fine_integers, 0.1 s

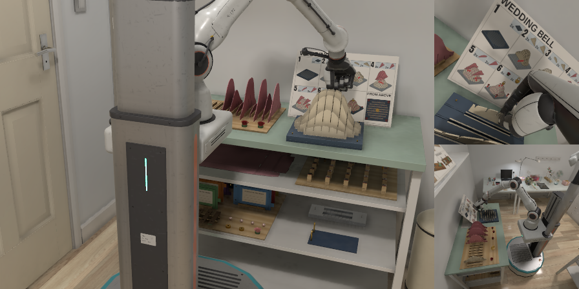R 648 -381 866, -4 -4 -100, 100 -8 -3, 0, tips 22 58 176, 24 75 178, 9 64 89, -14 61 79, -32 59 72. Base. Camera -1278 -541 1372, 89 29 -35, 32 -95 2
64806,-38055,86628,23087,21247,-828,0,2197,5756,17578,2418,7539,17797,933,6390,8908,-1410,6083,7903,-3172,5923,7184,0,0,0

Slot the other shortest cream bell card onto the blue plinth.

64686,-38017,85637,23188,21163,-948,0,2348,6842,17199,2555,6364,17373,931,6386,8890,-1442,6041,7939,-3123,5922,7175,-1,8,-3
